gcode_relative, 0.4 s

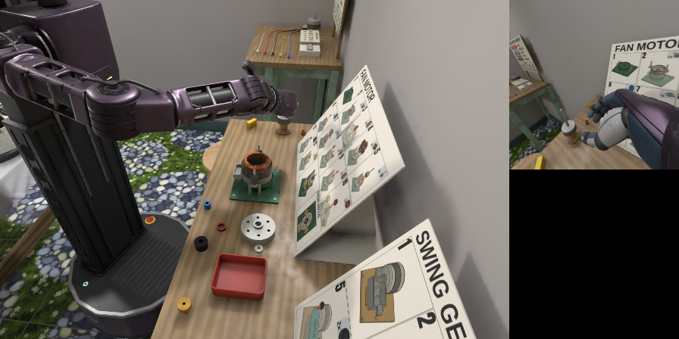R 529 212 167, -45 62 -64, 81 59 0, 24, tips 13 21 105, 20 58 105, 5 57 105, -8 34 56, -18 33 50. Base. Camera 825 -517 578, -35 69 -63, 89 45 0

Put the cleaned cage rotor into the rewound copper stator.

G91 G1 X-2.3 Y42.2 Z3.3 A10.0 B6.8 C-9.1 S23.8
